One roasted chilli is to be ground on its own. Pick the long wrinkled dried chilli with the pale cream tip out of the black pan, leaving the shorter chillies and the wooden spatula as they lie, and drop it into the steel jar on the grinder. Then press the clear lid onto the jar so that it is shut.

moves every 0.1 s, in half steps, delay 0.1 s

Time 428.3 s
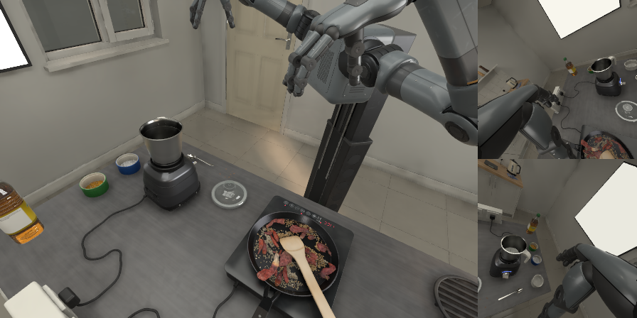C539 R482538464500600501402501479096t517487622i529606624m506607625r482607621e512521553 L538536348500600500598500521096t517513622i529394623m506393625r482393621e623554353

hold
Lm500502500
Lm500519499r501511502
Lm500544486r504542495
Li500501500m500554464r505562468
Lm500540458r503550450
Lm500517471r501522458
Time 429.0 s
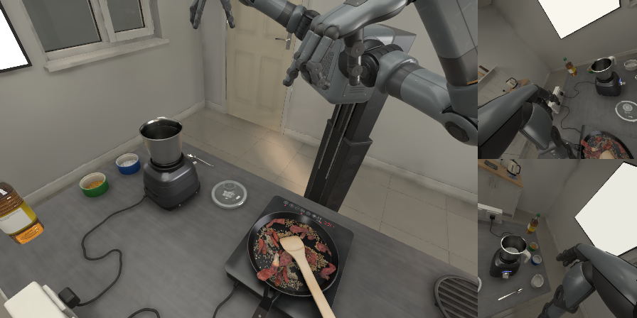C539 R482538464500600501402501479096t517487622i529606624m506607625r482607621e512521553 L538536348500600500598500521072t517513622i529395624m506452591r487457590e623554353

hold
R500500500 Lm500501494r500501493
L500500500i500501501m500500495r500499495
L496516495500502500500t500494502i499511502
L492542488498506501500t500489502i498516500
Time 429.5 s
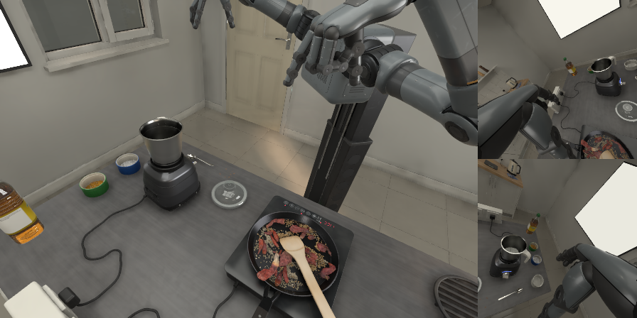C539 R482538464500600501402501479096t517487622i529606624m506607625r482607621e512521553 L537537348500600500598500520067t517512622i529399625m506456575r487460567e623555353

L487570479494510502500t500488501i499513498
L485588473493514504500t500489499i499510492
L482598470493518504500t500490494i499511486
L481600472491520505500t500488486i499511487e527550519
L481600472488522505500t500489486i499508493
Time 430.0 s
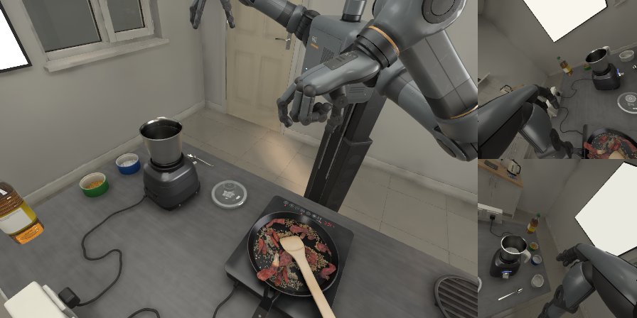C539 R482538464501600501402501479096t517487622i529606624m506607625r482607621e512521553 L533561341497600494600503506035t517491618i527423611m506456575r487460567e628568357

L482600473488524505500t500490490i500503498
L482600473488524505500t500497496i500502500
L482600470488526505500t500497499
L482602470490526506500t500498499i500502499
L482602470490526506500t500494499i499506498m500500498r500500498
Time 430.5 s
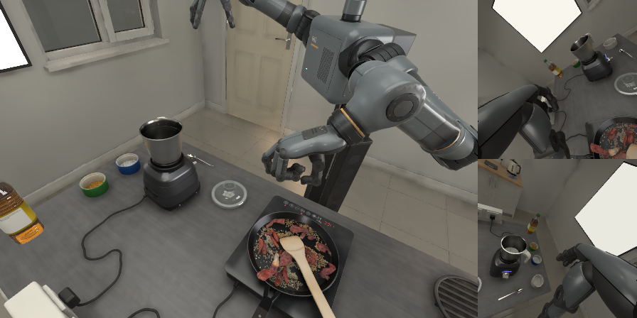C539 R482538464500600501402501479096t517487622i529606624m506607625r482607621e512521553 L528588332490598486598507482024t517482608i526427609m506456575r487460567e632579362

L482600470487526506500t500499500i500502500m500500499r500500499e499524511
L482600473487526506500i500498500m500500501r500500501e497520508
L483600475490524506500i500497501m500500501r500500501
L483600475490522506500
L486602478490520503500
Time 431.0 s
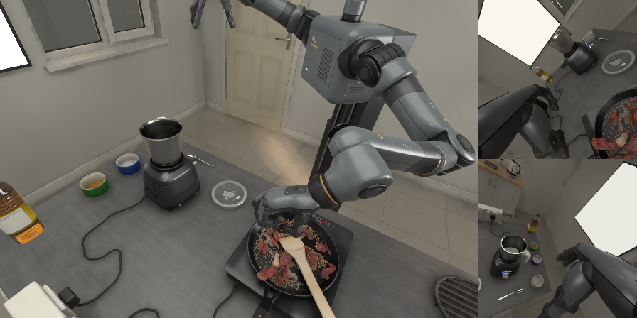C539 R482538464500600501402501479096t517487622i529606624m506607625r482607621e512521553 L524615324480596479591510460022t517481608i526427609m506456575r487460567e629586364

L487604482491520502500
L490600488493516504500
L493594492495510504500
L497578497497506503500
L498556501
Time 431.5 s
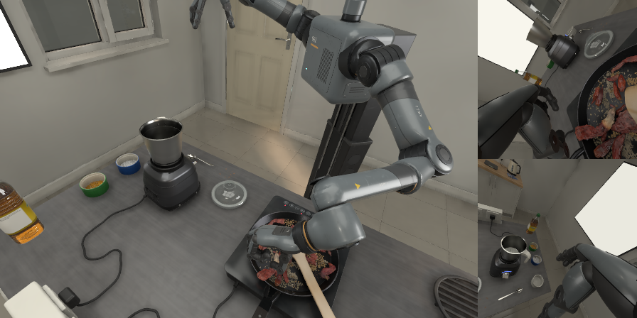C539 R482538464500600501402501479096t517487622i529606624m506607625r482607621e512521553 L521641320475594477585510448022t517481608i526427609m506456575r487460567e623594367

L501532502
hold
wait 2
L500500500
hold
L502504499
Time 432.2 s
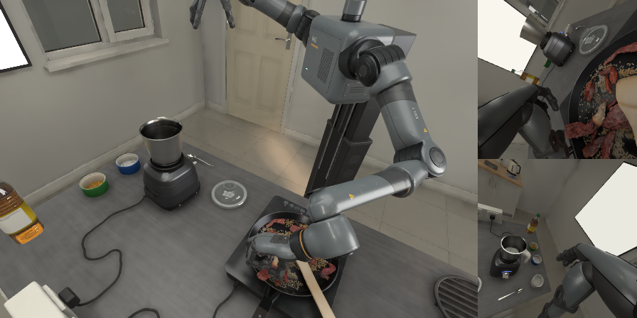C539 R482538464500600501402501479096t517487622i529606624m506607625r482607621e512521553 L521646320475594476585509448022t517481608i526427609m506456575r487460567e623595368

L503506497
L503508497
L502508496499500498500
L503508495
L503506495
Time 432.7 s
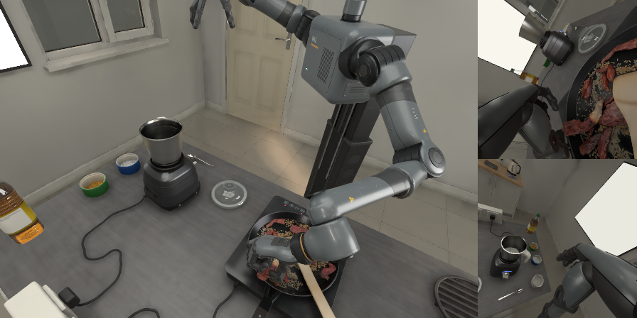C539 R482538464500600501402501479096t517487622i529606624m506607625r482607621e512521553 L522648319476594476585509448022t517481608i526427609m506456575r487460567e622596368

L505506496
L505508496
L503510497
L502508499
L502508499
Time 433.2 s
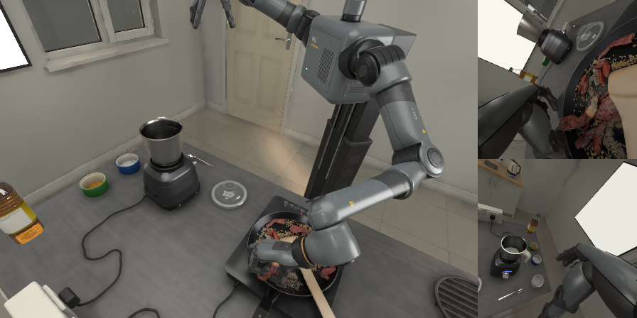C539 R482538464500600501402501479096t517487622i529606624m506607625r482607621e512521553 L523650318476594476585509448022t517481608i526427609m506456575r487460567e622596368

L502510499
L500508500
L500504500
L500504500
L500504500
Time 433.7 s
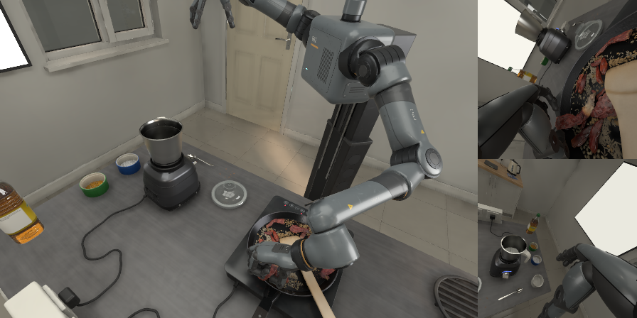C539 R482538464500600501402501479096t517487622i529606624m506607625r482607621e512521553 L523652317476594476585509449022t517481608i526427609m506456575r487460567e621597368

L500504500
hold
L501504502
L501504502
L500504500
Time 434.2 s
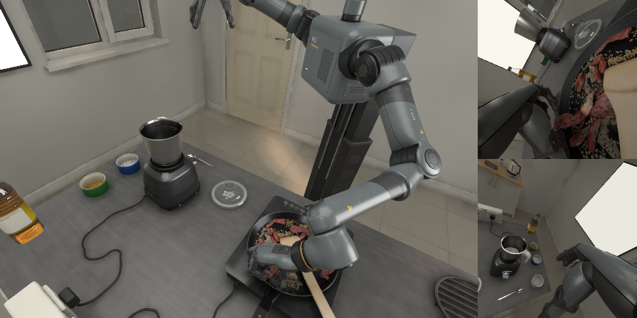C539 R482538464500600501402501479096t517487622i529606624m506607625r482607621e512521553 L523653317476594476585509449022t517481608i526427609m506456575r487460567e621597369

L500504500
L500500500
Li500499500
hold
hold
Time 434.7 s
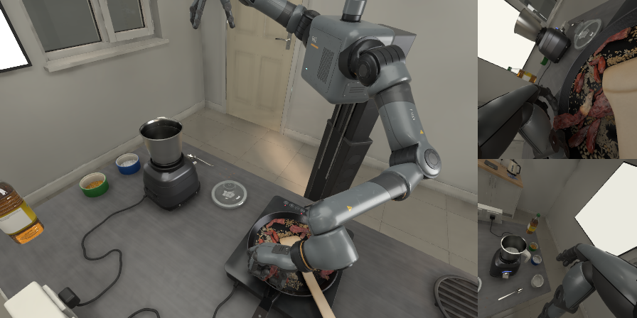C539 R482538464500600501402501479096t517487622i529606624m506607625r482607621e512521553 L523653317476594476585509449022t517481608i526427609m506456575r487460567e621597369

hold
hold
Lt500497500i500502500
Lt500499500i500501500
Lt500497499i500503499m500500498r500500498
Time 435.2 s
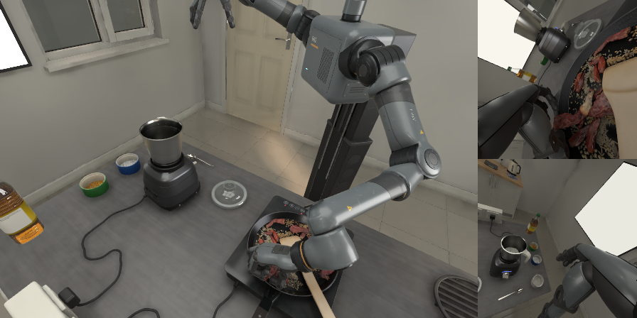C539 R482538464500600501402501479096t517487622i529606624m506607625r482607621e512521553 L523653317476594476585509449021t517480608i526428609m506456575r487460567e621597369

Lt501496499i500503499m500500497r500500497
Lt500497499m500500497r500500497
Lt500497500i500502500m500500497r500500497
Lt500501501i500499501m500500503r500500503
Lt500501500i500501500m500500503r500500503
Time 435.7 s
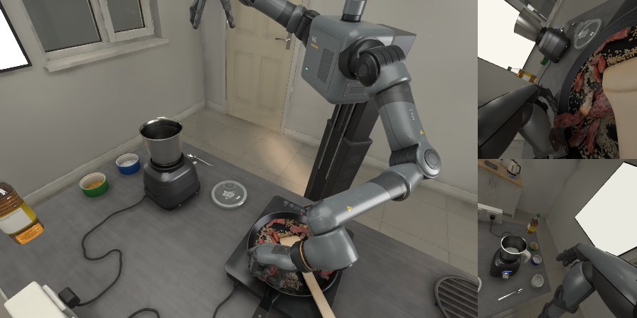C539 R482538464500600501402501479096t517487622i529606624m506607625r482607621e512521553 L523653317476594476585509449015t518475607i526431608m506456571r487460563e621597369

Lt500500501i500501501m500500503r500500503
Lt500496500i500504500
Li500504500
Lt500496500i500505500
Li500504500
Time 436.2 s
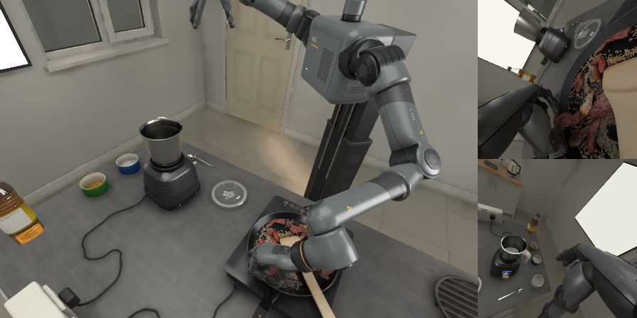C539 R482538464500600501402501479096t517487622i529606624m506607625r482607621e512521553 L523653317476594476585509449011t518473607i526435608m506456575r487460566e621597369

Lt500499500i500504500
Lt500501499i500501499
Lt500498498i500502498m500500497r500500497
Li500501499
Lt501496499i500503500m500500497r500500497
